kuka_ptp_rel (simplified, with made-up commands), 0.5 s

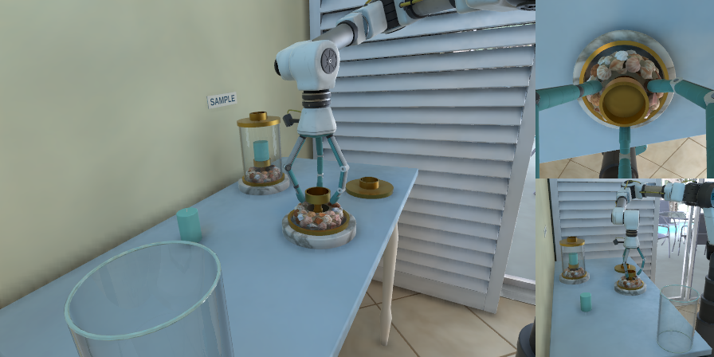R joints 100 68 -118 119 -97 71 23, 381 -271 90, 0 0 -100, -88 -47 0, 65, tips 0 -39 199, 34 19 199, -34 20 199. Torso joints 400. Base. Camera 340 391 370, 22 -92 -33, -98 -21 -7

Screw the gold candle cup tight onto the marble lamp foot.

PTP_REL {A1 1.21, A2 -0.39, A3 -1.43, A4 -0.30, A5 0.57, A6 -0.48, A7 -60.21}
GRIP(65.9)
